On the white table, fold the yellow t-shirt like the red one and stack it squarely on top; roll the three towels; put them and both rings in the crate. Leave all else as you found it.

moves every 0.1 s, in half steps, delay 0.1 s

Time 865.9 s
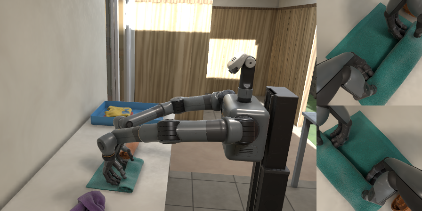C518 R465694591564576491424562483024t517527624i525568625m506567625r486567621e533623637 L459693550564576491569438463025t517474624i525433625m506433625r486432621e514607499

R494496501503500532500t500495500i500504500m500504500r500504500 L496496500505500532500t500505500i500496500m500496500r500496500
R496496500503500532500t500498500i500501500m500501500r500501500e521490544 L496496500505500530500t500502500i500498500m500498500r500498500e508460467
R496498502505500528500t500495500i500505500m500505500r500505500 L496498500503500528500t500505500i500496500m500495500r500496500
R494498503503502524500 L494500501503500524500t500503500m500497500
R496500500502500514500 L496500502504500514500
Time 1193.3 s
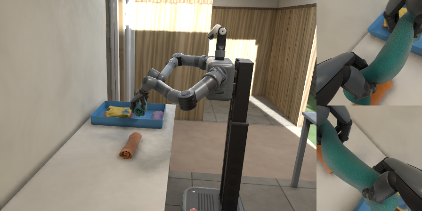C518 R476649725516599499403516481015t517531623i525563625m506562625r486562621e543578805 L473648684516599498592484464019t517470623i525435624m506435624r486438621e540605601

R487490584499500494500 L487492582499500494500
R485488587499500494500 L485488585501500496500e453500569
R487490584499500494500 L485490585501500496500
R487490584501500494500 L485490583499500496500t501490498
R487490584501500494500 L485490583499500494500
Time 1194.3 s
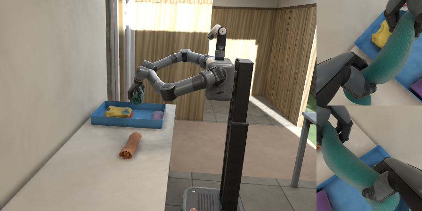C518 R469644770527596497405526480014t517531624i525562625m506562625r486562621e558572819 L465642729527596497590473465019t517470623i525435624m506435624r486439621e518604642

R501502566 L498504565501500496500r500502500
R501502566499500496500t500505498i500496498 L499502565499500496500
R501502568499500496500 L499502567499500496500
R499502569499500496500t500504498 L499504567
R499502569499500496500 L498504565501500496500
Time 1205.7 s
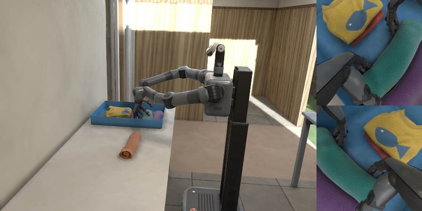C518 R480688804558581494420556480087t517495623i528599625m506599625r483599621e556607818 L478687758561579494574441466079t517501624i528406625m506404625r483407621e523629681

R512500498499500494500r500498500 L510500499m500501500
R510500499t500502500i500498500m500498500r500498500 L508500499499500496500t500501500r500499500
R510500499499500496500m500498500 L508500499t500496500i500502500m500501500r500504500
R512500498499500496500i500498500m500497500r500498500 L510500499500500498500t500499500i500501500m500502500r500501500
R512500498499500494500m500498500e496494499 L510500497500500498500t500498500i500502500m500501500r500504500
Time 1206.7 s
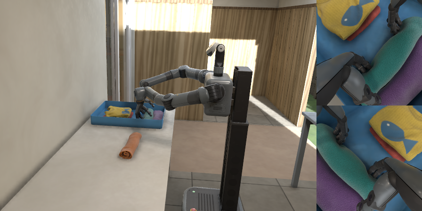C518 R485688804565576494425563479077t517500623i528593625m506594625r483594621e557606819 L482687758564576494571438467073t517497624i528409625m506407625r484410621e523631679

R502498500t500499500i500501500m500501500r500501500 L500498500r500498500
R492496501500500502500t500498500i500502500m500502500r500502500 L492496501t500502500i500498500m500499500r500498500
R486496500501500504500 L488494502500500502500
R486496500501500504500t500498500i500502500m500502500r500502500 L488494502t500502500i500498500m500498500r500498500
R488494500501500504500 L488496500501500504500i500499500
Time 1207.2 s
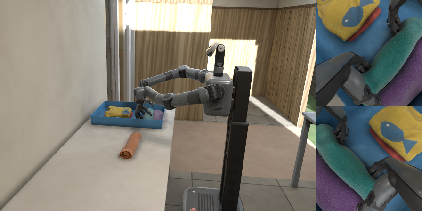C518 R484687804565576494425562479080t517498623i528595625m506595625r483595621e556606818 L481686758564577494571438467077t517500624i528407625m506407625r483406621e523630679

R488490500501500506500t500501500i500500501m500500501r500499500 L488492500501500506500
R492478497502500512500t500501500i500499500m500499500r500499500 L490480499501500510500
R495466495502500518500i500500499m500500499r500498500 L494466501502500516500t500499500i500501500m500501500r500501500
R497460494503500520500t500505501i500498500m500499500r500495500 L498460500502500518500t500497500i500502500r501506500
R497460492500500518500t500502500m500498500r500498500 L496460499502500518500t500499500i500501500r500501500
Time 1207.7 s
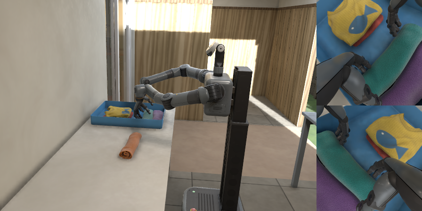C518 R482682803556582495419554480080t517499623i528595624m506595624r483594621e559604820 L478681758556583495577446466078t516500624i528406625m506406625r483406621e522630677

R497460492500500518500 L494462499502500518500t500499500i500501500m500501500r500504500
R497464492500500518500i500499500 L494464501500500518500t500501500r500498500e489488477
R499478496502500512500r500501500 L498478502
R500492498 L500490500501500504500
hold
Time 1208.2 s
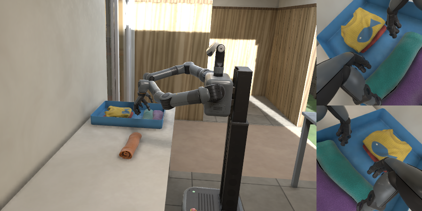C518 R481674802544590496412543480076t517501623i528593625m506593625r483593621e567599824 L477673758545589496583457466076t516500624i528407625m506407625r483408621e519628671

hold
hold
R502500500
hold
R502500500 L500500500
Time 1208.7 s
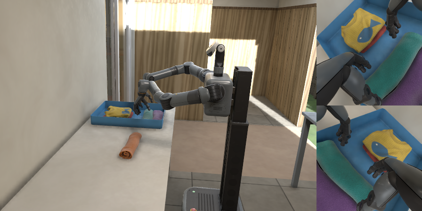C518 R480674802544589496412543480076t517501623i528593625m506593625r483593621e567599824 L477673758544589496583457465077t516500624i528407625m506407625r483407621e519628671

hold
hold
hold
R496490468501500506500t500498500i500501500m500501500r500502500e498490498 L496490470501500506500t500501500i500498500m500499500r500498500
R492480437502500512500t500497500i500502500m500502500r500503500e500484498 L490482441501500510500t500503500i500497500m500497500r500497500
R489474419502500514500i500503500m500503500e497484496 L488478425502500512500
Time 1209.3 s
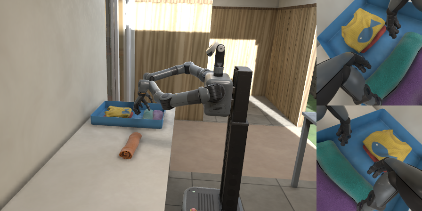C518 R480674800543590496411542480077t517500623i528593625m506593625r483594621e567598824 L476673757543590496584458465077t516500624i528407625m506407625r483407621e518628668

R489476419502502512500t500498500r500502500e493490495 L488476425502502514500t500503500i500497500m500497500r500497500
R488478425500502512500t500498500i500502500m500503500r500502500 L489478429502502512500m500498500
R489478429500500514500t500498500i500502500r500502500 L489480433500500512500t501503500i500497500m500497500r500497500
R488478427500500514500t500498500i500503500m500503500r500503500 L489478433500500512500
R488480423502500514500t500498500 L489478429500502512500m500498500r500498500
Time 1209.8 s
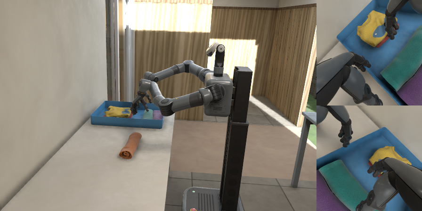C518 R477668779531595497407530481085t516496623i528597625m506597625r483597621e565596823 L473667737531595497588470464086t516505624i528402625m506402625r483402621e517631647

R489488419502500512500 L488488423501502510500
R491498416501502510500m500501500r500501500 L489498419501500510500i500499500m500499500
R489502419499502508500 L489502417501500508500e522498424
R489502419499500508500t500499500i500501500m500501500r500501500 L489502419499502508500t500501500m500499500r500499500
R491502418501500510500e462504471 L489502419501502508500
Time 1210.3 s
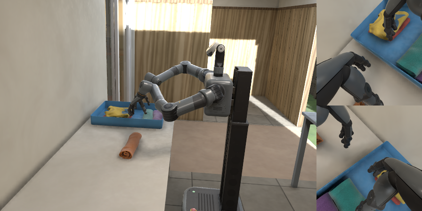C518 R473665757521598498404521482089t516494623i528599625m506600625r483600621e558597819 L469664716521598498591480463090t517506624i528400625m506400625r483401621e522632628

R491502418501502510500m500501500e462506469 L489504419501500508500m500499500
R491502416501502510500e461508467 L489502417501500508500
R491504416501500510500t501499500m500501500r500501500 L489500417501502510500i500499500m500499500r500499500
R489502419501500510500 L489502417499502510500
R490500423499502508500 L492504424499500508500
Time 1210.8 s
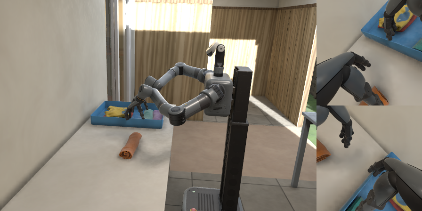C518 R470666735513599499402512483091t516493623i528600625m506601625r483600621e547599809 L466665694513599499592488462091t517507624i528400625m506399625r483400622e531631610

R494500452 L494502452
R500500484500500502500 L498500484
R500500502 L500498500500500500500
L501500504
hold
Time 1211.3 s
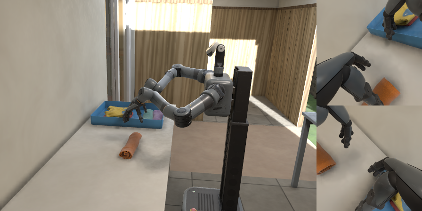C518 R469666724509600499402509484092t517492623i528600625m506601625r483601621e542602803 L464665683509600499592492462092t517507624i529399625m506399625r483399622e537629602

hold
hold
R500500500
hold
hold
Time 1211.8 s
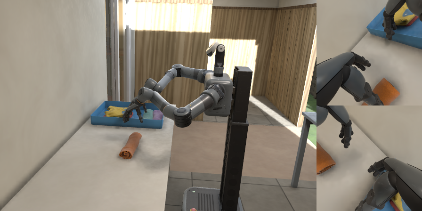C518 R469666724509600499402509484092t517492623i528600625m506601625r483601621e542602804 L464665683509600499592492462092t517507624i529399625m506399625r483399622e537629602

R500500498
hold
hold
R497504462500500502500i500501500 L499504460t500501500
R495508420m500501500e462510444 L495510420500500502500m500499500r500499499
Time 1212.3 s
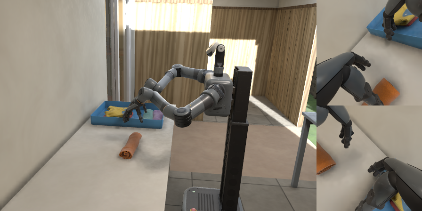C518 R469666724509600499402509484092t517492623i528600625m506601625r483601621e542602803 L464665683509600499592492462092t517507624i529399625m506399625r483399622e537629602

R495510400501500504500e459510433 L495512400501500504500
R494510398r500501500e462508428 L494512398501500504500i500499500r500499500
R493512404501500504500 L495510404501500504500
R494512408 L496510410501500504500
R494512408499500504500 L496510408
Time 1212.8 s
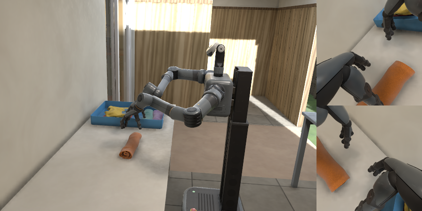C518 R467669700506600499402506484093t517492623i529601625m506602625r482602621e532605785 L463668659506600499592494462094t517508623i529398625m506398625r482398621e550624590

R494512408499500506500t500499500i500501500m500501500 L494512408500500502500t500501500
R497518428501500506500e487510433 L495520428501500504500
R500528452501502506500 L495528450501500506500e521484489
R498530468 L498530466e519490491
R498532468499500504500r500501500 L498528468499502504500m500499500r500499500
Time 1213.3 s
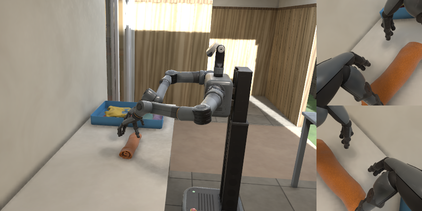C518 R466674679502600500401502484095t517491623i529603625m506603625r482602621e527609767 L461673639502600500592498462095t517509623i529398625m506398625r482398621e560617584

R500534466501500506500 L498532466501502504500
R499532466501502506500 L496532466501500506500
R499532478 L499534478
R499536494 L501536494500500500500
R501538504 L500536502
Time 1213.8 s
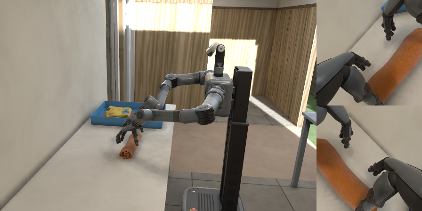C518 R465682671498600500401498485095t517491623i529602625m506603625r482603621e528614757 L460682631498600500592502461095t517509623i529398625m506397625r482397621e563618583

R501538504 L501536504
R500536500 L500538502
R500536498500500498500 L500536498r500501500
R500532500 L502532500
R500528502t500501500r500499500 L500528500t500499500i500501500m500501500
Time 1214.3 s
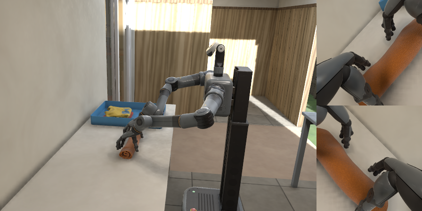C518 R465692671499600500401499485095t517491623i529602625m506603625r482603621e529620756 L460692631499600500592501461095t517509623i529398625m506397625r482397621e563624584

R500524502i500499500m500499500 L500526502
R500524500e503506496 L500522502
R500516500 L502514500
hold
L500500500
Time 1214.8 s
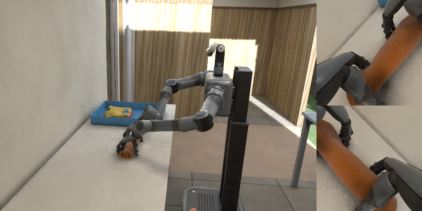C518 R465699671499600500401499485093t517492623i529601625m506602625r482602621e529623754 L460698631499600500592501461093t517508623i529399625m506398625r482398621e562628585

Rt500503500i500497500m500497500r500498500 Lt500498500i500503500m500503500r500502500
Rt500505501i500498500m500499500r500497500 Lt500495501i500502500m500501500r501506500
R500498500t500509502i500496501m500498500r500495500 L500498500t500491502i500504501m500502500r501506500
Rt500503500i500497500m500496500r500497500 Lt500497500i500503500m500504500r500503500
Rt500502500i500498500m500499500r500495500 Lt500498500i500502500m500501500r500503500
Rt500498499i500501499m500499500r500499500 L500498500t500503499m500501500r500501500
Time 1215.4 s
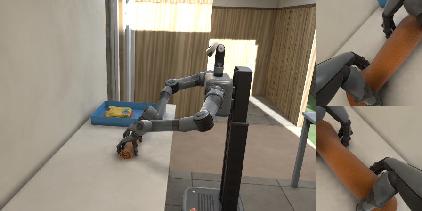C518 R465699671499600500401499485082t517499625i528597625m506599625r483597621e529623754 L460698631499600500592501461083t517501625i528403625m506401625r483404621e562628585

R500498500t499500500i500501500m500499500r500497500 Lt500499500m500501500r500503500
Rt500505501i500497501m500497500r500496500 Lt500495501i500503501m500503500r500503500
Rt500501500i500499500m500499500r500498500 Lt499500500i500501500m500501500r500501500
Rt500504500i500497500m500499500r500498500 Lt500496500i500503500m500501500r500502500
Rt500508500i500496500m500499500 Lt500493500i500504500m500502500
Rt500511500i500494500m500497500r500498500 Lt500490501i500506501m500503500
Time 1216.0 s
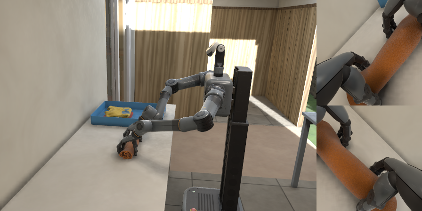C518 R465698671499600500401499485078t517501624i528595625m506596625r483593621e529623754 L460698631499600500592501461079t517500624i528405625m506404625r483407621e562628585

Rt500509500i500494500m500496500r500498500 L500498500t500491500i500506500m500504500r500503500
R500498502t500507500i500494500m500495500r500496500 Lt500493500i500505500m500504500
Rt500506500i500494500m500494500r501494500 Li500504500r500503500
R500498500t500503500m500495500r501494500 Lt500495499i500505500m500505500r500505500
Rt500502499m500496500r501494500 Lt500495499
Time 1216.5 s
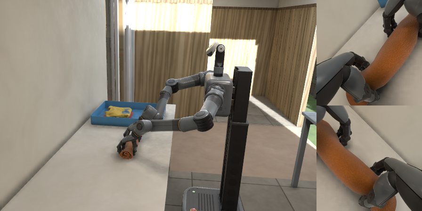C518 R465698672499600500401499485058t517513624i527586625m506590625r484588621e529623754 L460697631499600500592501461061t517488625i527412625m506409625r484411621e562627585

R500500500500500502500t500500499i500498500m500496500r500495500 Lt500494499i500506500m500505500r500505500
Ri500498500r500495500 Lt500494499i500507499m500506499r501506500
Ri500498500m500497500r500496500 L502498500t500496499m500506499r501507500
R500498500t500502500i500497500m500497500r500497500 Lt500497499i500505499m500506500r501507500
Rt500507499i500495499m500496499r500498500 Lr501506500
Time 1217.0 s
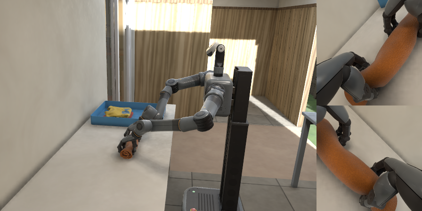C518 R465698671498600500401498485053t517514623i527583625m506585625r484580621e529623754 L460697631499600500592501461046t517481623i527420625m506417624r484419621e563627585

Rt500510499i500493499m500496499r500498500 Lt500498500i500504500m500504500r500505500
Rt500510499i499493499m500495500r500497500 Lr500504500
Rt501508499i500494499m500495500r500496500 Lt500497500i500503500m500503500
Rt501507499i500494500m500495500r500495500 Lt500492499i500505500m500504500r500503500
R500502502t500506499i500495500m500495500r500495500 L500502500t501491499i500506500m500504500
